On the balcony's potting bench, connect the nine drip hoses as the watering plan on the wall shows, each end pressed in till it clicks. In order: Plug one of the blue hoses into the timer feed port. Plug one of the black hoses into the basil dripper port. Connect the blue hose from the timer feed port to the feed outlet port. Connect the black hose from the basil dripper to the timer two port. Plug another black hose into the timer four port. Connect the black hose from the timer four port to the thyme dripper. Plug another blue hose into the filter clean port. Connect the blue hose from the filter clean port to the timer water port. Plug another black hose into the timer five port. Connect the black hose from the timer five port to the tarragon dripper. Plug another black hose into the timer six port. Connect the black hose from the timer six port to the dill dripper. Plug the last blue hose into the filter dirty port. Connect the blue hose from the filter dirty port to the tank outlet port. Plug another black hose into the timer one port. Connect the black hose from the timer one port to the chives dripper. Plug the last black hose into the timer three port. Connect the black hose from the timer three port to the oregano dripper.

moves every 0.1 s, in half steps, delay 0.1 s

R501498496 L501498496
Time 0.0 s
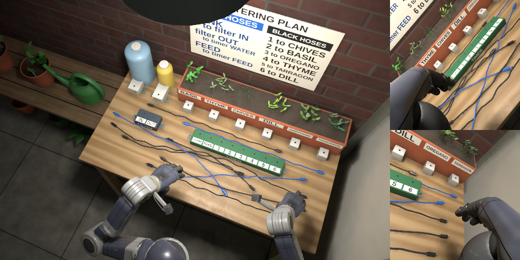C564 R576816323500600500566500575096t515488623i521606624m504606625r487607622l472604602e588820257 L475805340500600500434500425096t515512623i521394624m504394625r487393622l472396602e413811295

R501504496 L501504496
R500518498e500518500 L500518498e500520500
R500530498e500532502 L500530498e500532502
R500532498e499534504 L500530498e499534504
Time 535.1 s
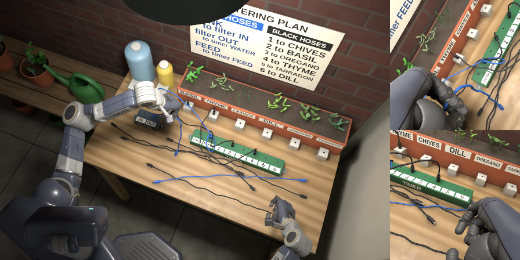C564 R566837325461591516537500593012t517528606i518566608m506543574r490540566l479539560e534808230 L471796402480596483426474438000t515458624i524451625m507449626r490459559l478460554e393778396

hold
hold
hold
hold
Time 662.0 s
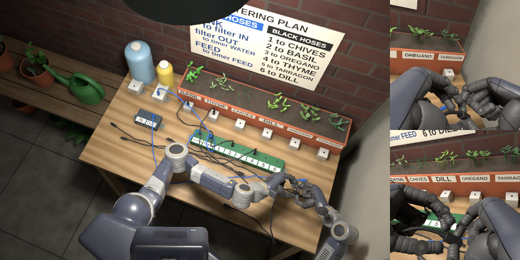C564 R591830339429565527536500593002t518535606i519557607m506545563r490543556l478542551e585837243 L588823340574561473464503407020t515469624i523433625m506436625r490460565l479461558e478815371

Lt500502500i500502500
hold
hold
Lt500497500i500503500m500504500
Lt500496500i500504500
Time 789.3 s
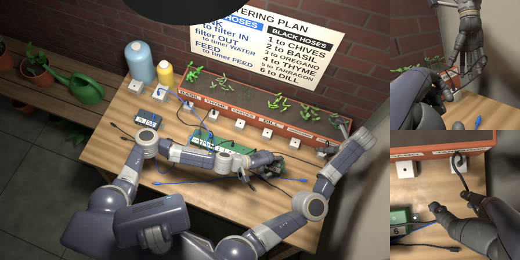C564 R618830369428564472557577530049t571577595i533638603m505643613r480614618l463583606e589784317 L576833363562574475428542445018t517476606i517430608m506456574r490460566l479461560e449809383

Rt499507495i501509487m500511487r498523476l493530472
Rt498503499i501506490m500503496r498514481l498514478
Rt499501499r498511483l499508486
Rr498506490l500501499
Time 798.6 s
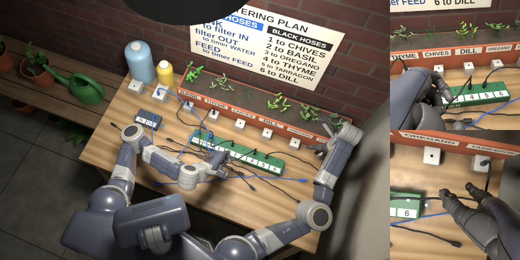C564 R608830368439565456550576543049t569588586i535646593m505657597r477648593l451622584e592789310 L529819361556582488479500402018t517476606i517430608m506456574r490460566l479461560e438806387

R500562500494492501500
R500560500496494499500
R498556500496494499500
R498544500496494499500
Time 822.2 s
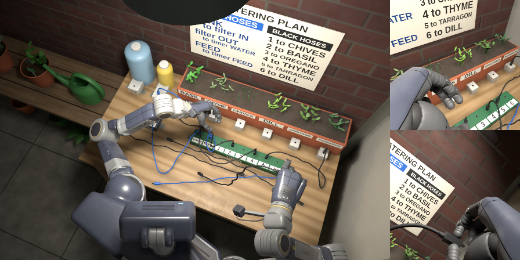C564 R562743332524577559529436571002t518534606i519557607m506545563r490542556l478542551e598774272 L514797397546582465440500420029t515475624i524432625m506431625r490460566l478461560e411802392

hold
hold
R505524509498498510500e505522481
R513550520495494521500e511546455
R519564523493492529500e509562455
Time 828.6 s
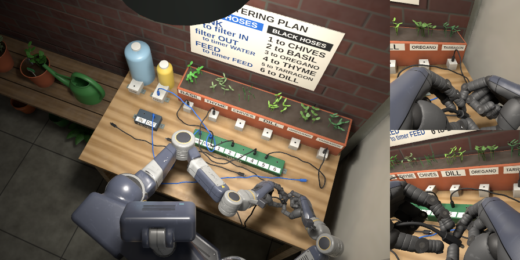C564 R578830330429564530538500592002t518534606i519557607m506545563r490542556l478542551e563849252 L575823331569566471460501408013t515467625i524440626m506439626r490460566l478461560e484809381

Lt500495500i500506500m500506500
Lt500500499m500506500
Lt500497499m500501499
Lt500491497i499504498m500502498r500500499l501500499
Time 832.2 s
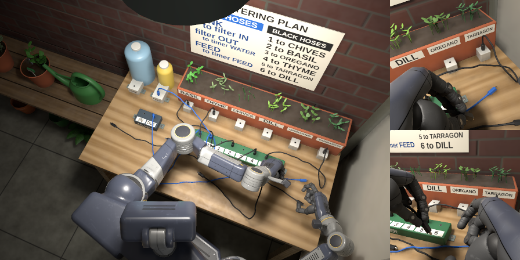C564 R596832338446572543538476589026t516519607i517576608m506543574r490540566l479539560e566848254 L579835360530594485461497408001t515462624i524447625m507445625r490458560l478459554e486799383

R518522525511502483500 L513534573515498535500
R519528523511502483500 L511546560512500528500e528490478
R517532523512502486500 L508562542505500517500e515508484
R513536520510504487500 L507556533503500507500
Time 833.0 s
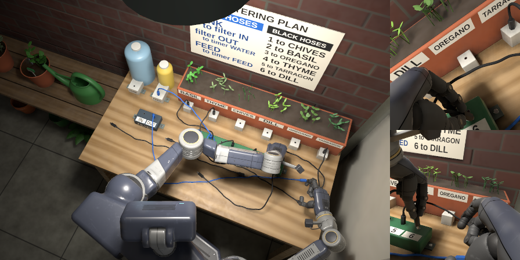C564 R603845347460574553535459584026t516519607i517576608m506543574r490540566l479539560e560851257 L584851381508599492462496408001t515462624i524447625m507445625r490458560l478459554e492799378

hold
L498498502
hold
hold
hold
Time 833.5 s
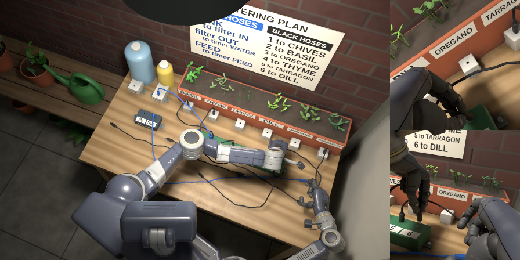C564 R604847347460574554534457584026t516519607i517576608m506543574r490540566l479539560e559852257 L585851384508599493462496407001t515462624i524447625m507445625r490458560l478459554e492799377

L496502499506500501500
L494504499510500502500
L492504499512500500500
L492502499512500500500
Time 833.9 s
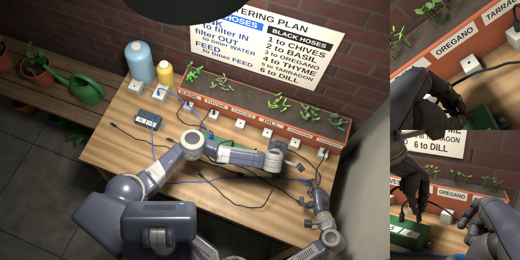C564 R604847347460574554534458584026t516519607i517576608m506543574r490540566l479539560e559852257 L585852384508600498462501407001t515462624i524447625m507445625r490458560l478459554e493799377

L492504501510500502500
L492504499510500502500
hold
L496500499
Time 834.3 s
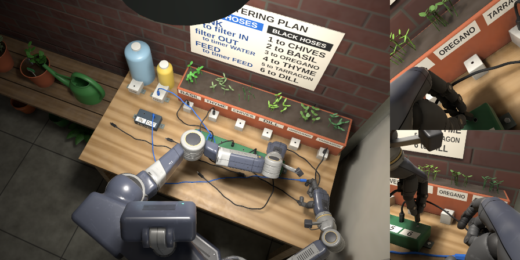C564 R604847347460574554534458584026t516519607i517576608m506543574r490540566l479539560e559852257 L584853384507600506462508408001t515462624i524447625m507445625r490458560l478459554e493799377

hold
hold
L497498495
L497498493
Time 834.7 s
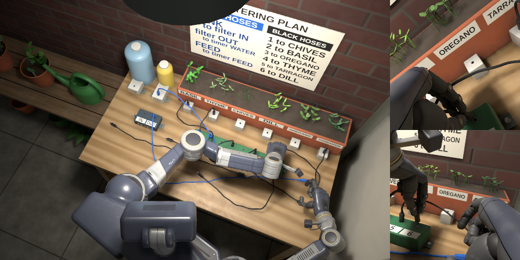C564 R604847347460574554534458584026t516519607i517576608m506543574r490540566l479539560e559852257 L584853385507600506462508408001t515462624i524447625m507445625r490458560l478459554e493800377

hold
hold
hold
hold
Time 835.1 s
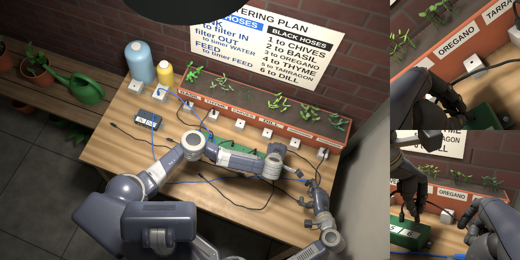C564 R604847347460574554534458584026t516519607i517576608m506543574r490540566l479539560e559852257 L584853384507600506462508408001t515462624i524447625m507445625r490458560l478459554e493800376

L498500500
L498504500
L498508500e505498497
L498508500
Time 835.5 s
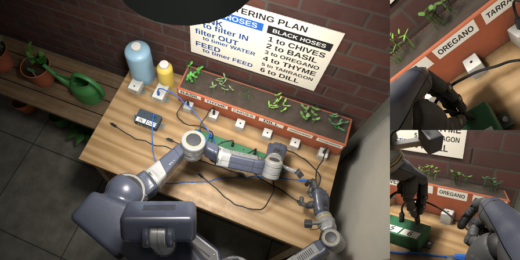C564 R604847347460574554534458584026t516519607i517576608m506543574r490540566l479539560e559852257 L584854384507600506462508408001t515462624i524447625m507445625r490458560l478459554e493800376

L498504500
hold
hold
hold
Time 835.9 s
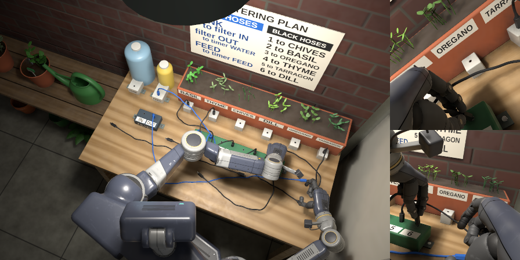C564 R604847347460574554534457584026t516519607i517576608m506543574r490540566l479539560e559852257 L584855384507600506462508408001t515462624i524447625m507445625r490458560l478459554e494799376

Lt500495499
hold
L500502500
L502504498
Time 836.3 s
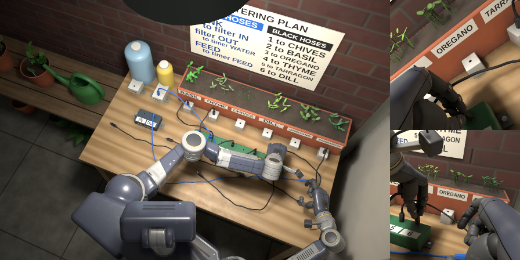C564 R604847347460574554534458584026t516519607i517576608m506543574r490540566l479539560e559852257 L584855384507600506462508408001t515461624i524447625m507445625r490458560l478459554e494799376

L502506498
hold
L500508500
L500508500
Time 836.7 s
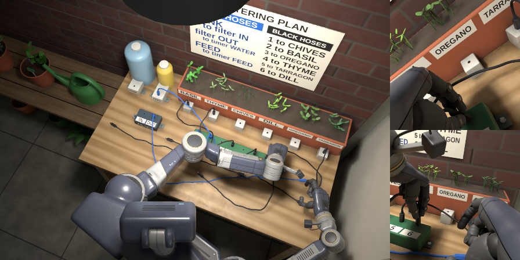C564 R604847347460574554534457584026t516519607i517576608m506543574r490540566l479539560e559852257 L585855384507600506462508408001t515461624i524447625m507445625r490458560l478459554e495800375

L498508500500500500500
hold
hold
hold
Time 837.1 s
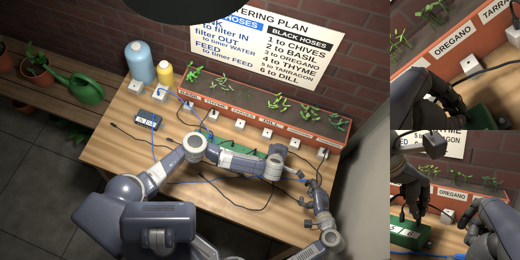C564 R604847347460574554534457584026t516519607i517576608m506543574r490540566l479539560e559852257 L585855384507600506462508408001t515461624i524447625m507445625r490458560l478459554e495800375

hold
hold
hold
hold
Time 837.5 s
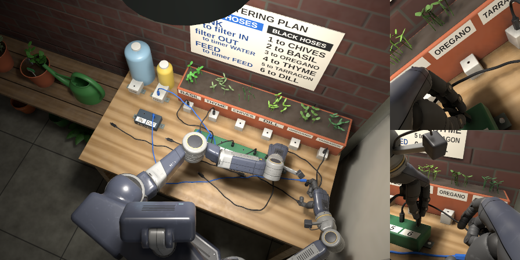C564 R604847347460574554534457584026t516519607i517576608m506543574r490540566l479539560e559852257 L585855384507600506462508408001t515461624i524447625m507445625r490458560l478459554e495800375

hold
hold
hold
hold
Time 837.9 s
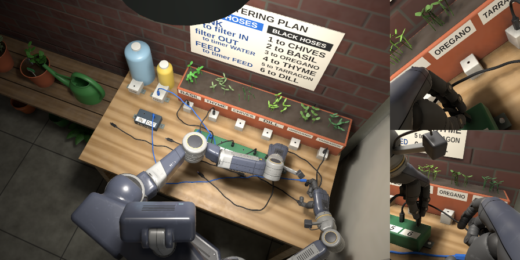C564 R604847347460574554534457584026t516519607i517576608m506543574r490540566l479539560e559852257 L585855384507600506462508408001t515461624i524447625m507445625r490458560l478459554e495800375

hold
hold
hold
hold
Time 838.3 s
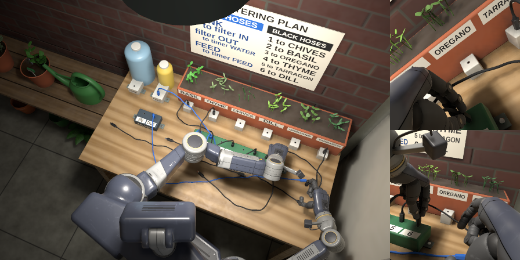C564 R604847347460574554534457584026t516519607i517576608m506543574r490540566l479539560e559852257 L585855384507600506462508408001t515461624i524447625m507445625r490458560l478459554e495800375

hold
L494526499t501494498i499503499m499503499
L494544499t501493498i499504499m499504499r500500499l500500499
L492542499r500499498
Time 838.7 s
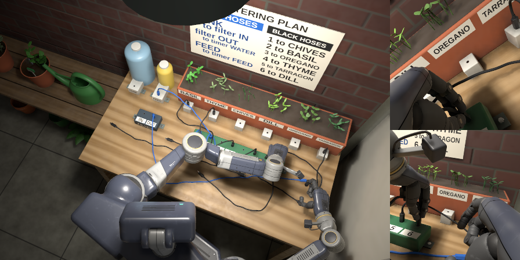C564 R604847347460574554534457584026t516519607i517576608m506543574r490540566l479539560e559852257 L585856383508599507462509408000t515461624i524447625m506445625r490458560l478459554e495800375

hold
hold
hold
hold
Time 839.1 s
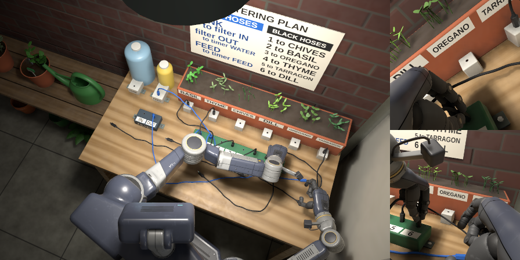C564 R603847347460574554534457584026t516519607i517576608m506543574r490540566l479539560e559852257 L585857383508599507462510408000t515460624i524447625m506444626r490457558l478459553e495801375

L496520499
L498508500t501496499i499503499m500504498l501500499
L498498500l501500500
L496492499t501496499r500501500
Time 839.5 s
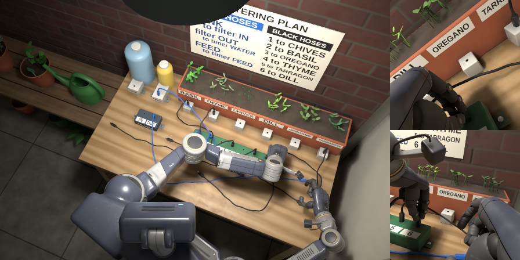C564 R604847347460574554534458584026t516519607i517576608m506543574r490540566l479539560e559852257 L585857383507600506462508408000t515460624i523447625m506444626r490458558l478459553e495801375

L496492499t501496499r500501501l500500501
Lt501497499i500502499
Lm500503499r500500501l500500501
Lr500500501
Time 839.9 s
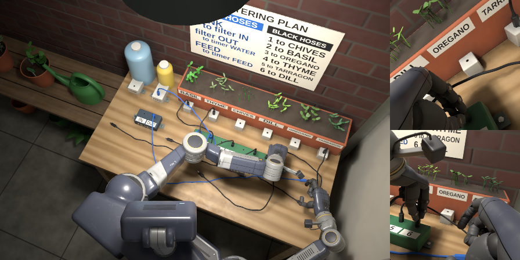C564 R604847347460574554534458584026t516519607i517576608m506543574r490540566l479539560e559852257 L585856384507600506462508408000t515461624i524448625m506444626r490458559l478459553e494801375

hold
hold
hold
L498494500
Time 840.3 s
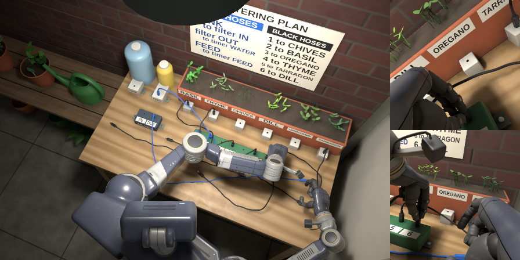C564 R604847347460574554534458584026t516519607i517576608m506543574r490540566l479539560e559852257 L585856384507600506462508408000t515460624i524448625m506444626r490458560l478459554e494801375

hold
hold
Ll500500501
L496500499
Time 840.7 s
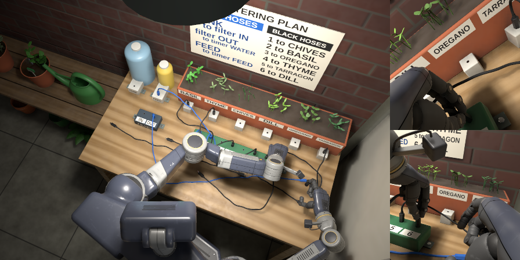C564 R604847347460574554534458584026t516519607i517576608m506543574r490540566l479539560e559852257 L585856383507600506462508408000t515460624i524449625m506446625r490458560l478459554e495800375

hold
Ri500499500
Rt501505500i500495500 L498498500t500499499i500499500m500499499r500500501l501501501
Ri500495500 L498496500t500505500i501493501m500494500r500501503l500500502
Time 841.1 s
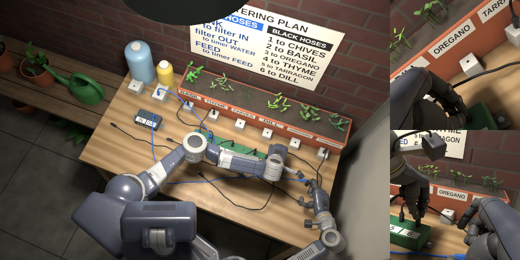C564 R604847347460574554534458584024t516519607i517574608m506543574r490540566l479539560e559852257 L585856383507600506462508408000t515460624i524448625m506446625r490458560l478460555e495801375

Lt500511501i501487501m500489500r500502504l500500502
Lt500512501i500487501m500488501l500500502
Rt499497499i500499499 Lm500490500r500500502l500500502
Rt500499499i501497499m500500498r500501498l500500498 Lm501493500r500500502
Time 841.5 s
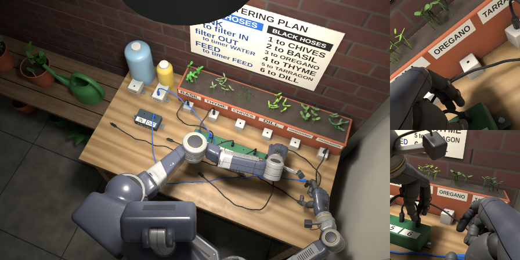C564 R604847347460574554534458584019t517523607i517570608m506543574r490540566l479539560e559852257 L585855383507600506462508408020t515470624i524436626m506435625r490460564l478460557e495800375

R496480499t500501500i500499500m500501500r500501500l501500500e513492494 L496480497t500502500l500500501e504486501
R498452500t500501500i500498500 L495454495i500499500r500500501l501501501e503474505
R498438500t500501500i499502500m500500501r500500501l500500501 L490430484m500499501l501501501e499468508
R496440499i500501500 L484418469498498498500e499464508
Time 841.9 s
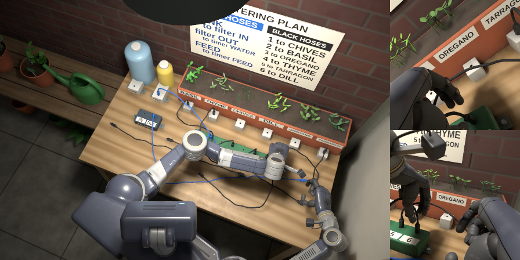C564 R604839347460574554534458584018t517523606i517569607m506544574r490541566l479539559e563849256 L585846382507600506462508408026t515473624i524433626m507430625r490460566l479461559e495796376

R496458499 L474424456493496491500m500502500
R496480499 L468438443487492480500m500503500
L465454440484488473500
L466464442482488473500e477512519
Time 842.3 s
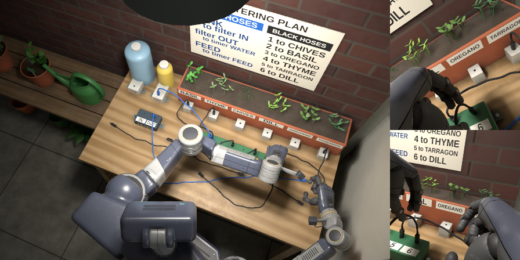C564 R604833347460574554534458584018t517524606i517570607m506543574r490541566l479539560e566848256 L581833371518598500467506406026t515473624i524433626m507432625r490460566l479461559e492792379

L471474449482490475500e481508515
L478482460485492479500e486512510
L486488474492494487500e493508505
Le498502502
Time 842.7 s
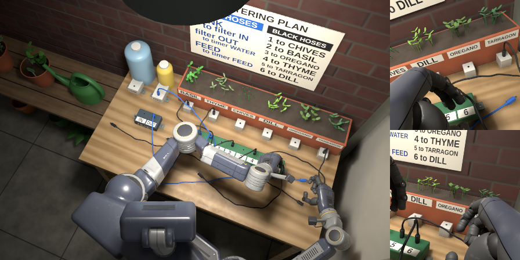C564 R604833347460574554534458584018t517524606i517570607m506543574r490541566l479539560e566848256 L576828361536593491475500403025t515473624i524433626m507433626r490460566l479461559e487795383

L496498497
hold
hold
hold
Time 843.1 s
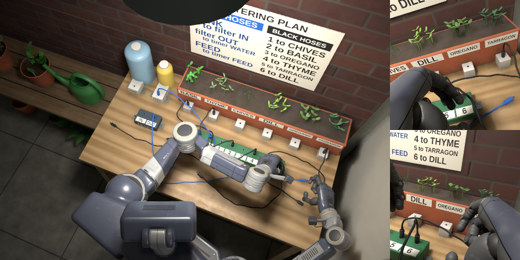C564 R604833347460574554534458584018t517524606i517570607m506543574r490541566l479539560e566848256 L576828360536593491476500403025t515473624i524433626m507433626r490460566l479461559e487795383

hold
L496502499
hold
hold
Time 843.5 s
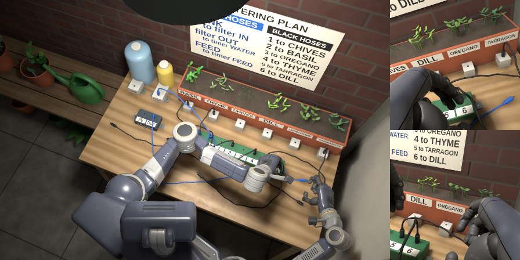C564 R604833347460574554534458584018t517524606i517570607m506543574r490541566l479539560e566848256 L576828360536593491476500403025t515473624i524433626m507433626r490460566l479461559e487795383

hold
Lt500502500i500498500m500501499
Lt499510502i498487502m499511492
Lt499524502i496474502m498522475
Lt500533499i494468498m499521461
Lt501528497i494475496m500511465
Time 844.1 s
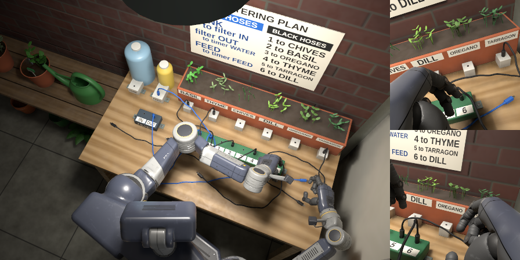C564 R604833347460574554534458584018t517524606i517570607m506543574r490541566l479539560e566848256 L576828360536593491476500403043t514490627i521413628m505451608r490460566l479461559e487795383

Lt501517496m501502476
Lt500507498i497494498m501501490
Lm501500494
hold
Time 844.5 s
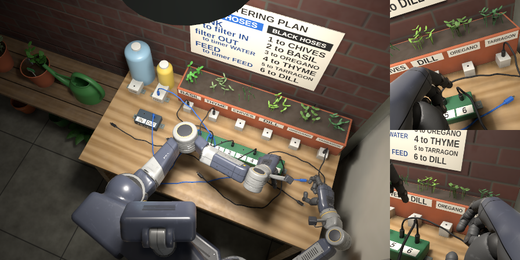C564 R604833347460574554534458584018t517524606i517570607m506543574r490541566l479539560e566848256 L576828360536593491476500403071t515512623i515395624m506457576r490460566l479461559e487795383

Lm500499498
Rt500499502i500502503m500500501
Rt501494510i500510512m499501513
Rt501483517i500523517m498512534
Rt500472515i504531512m499542547
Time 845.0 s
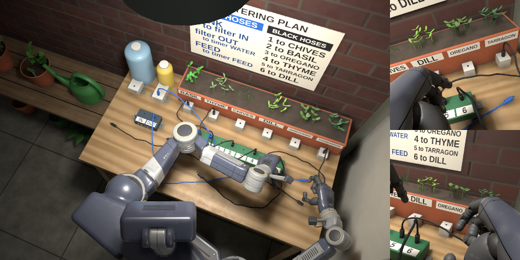C564 R604833347460574554534458584025t517520613i517577616m506543582r490541566l479539560e566848256 L576828360536593491476500403072t515512623i515395624m506456574r490460566l479461559e487795383

Rt499474507i505521504m501555535
Rt499482500i506508500m502544516
Rt498492499i504501500m501522502
Rm500511500
